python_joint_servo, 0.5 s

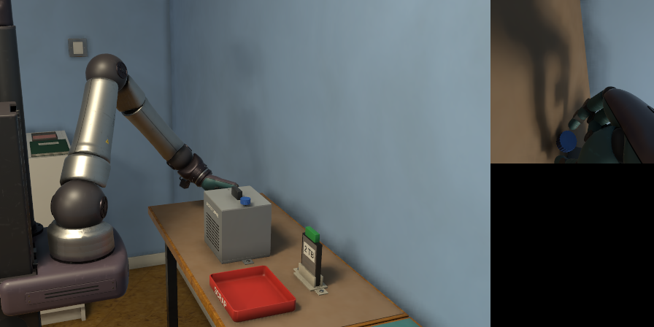R joints -65 44 -24 99 -52 53 69, 486 198 860, 0 -71 -71, 100 0 0, 22, tips 15 21 124, 15 73 125, 7 44 67, -10 41 59, -22 40 54. Torso joints 611. Camera -39 -1246 1493, 35 89 -29, 93 -36 1
arm.servo_j([-1.130, 0.768, -0.418, 1.732, -0.909, 0.926, 1.201])
arm.gripper.move(0.022)
arm.move_thumb(0.015, 0.021, 0.124)
arm.move_index(0.015, 0.073, 0.125)
arm.move_middle(0.007, 0.044, 0.067)
arm.move_ring(-0.010, 0.041, 0.059)
arm.move_little(-0.022, 0.040, 0.054)
torso.move(0.611)

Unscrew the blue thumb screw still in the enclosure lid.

arm.servo_j([-0.964, 0.535, -0.345, 1.771, -0.752, 0.763, 1.027])
arm.gripper.move(0.004)
arm.move_thumb(0.016, 0.038, 0.121)
arm.move_index(0.017, 0.057, 0.121)
arm.move_middle(0.006, 0.044, 0.071)
arm.move_ring(-0.010, 0.040, 0.064)
arm.move_little(-0.021, 0.039, 0.057)
